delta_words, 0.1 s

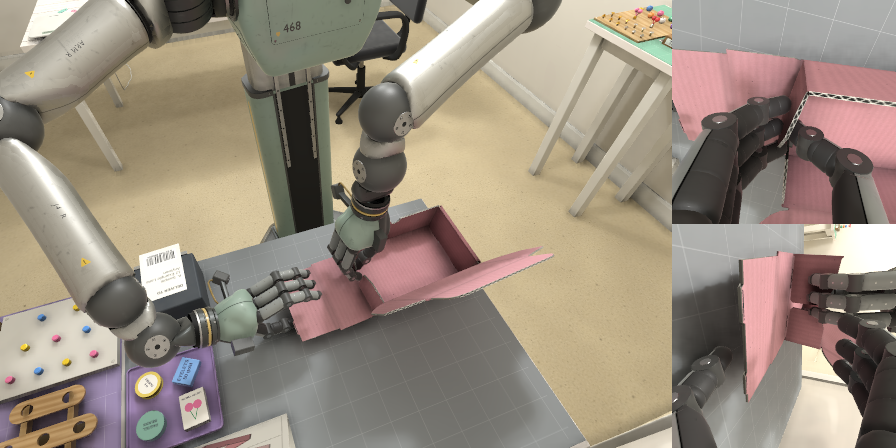R -79 614 327, 84 35 41, 31 -94 16, 93, tips 0 -57 145, 23 54 147, 0 54 147, -23 54 147. L 21 602 403, -14 99 -6, 87 16 46, 0, tips 0 9 144, 23 -3 145, 0 -7 147, -23 -3 145. Base. Camera 686, -2 77 64, 100 2 0

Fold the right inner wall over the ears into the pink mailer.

R right 18 down 1 away 7 tipaway 1 tipright 1 close 1t500500500i500500500m500500500r500500500 L left 3 down 1 near 6 ccw 1t500493497i500501499m500507497r500500500 B500500500
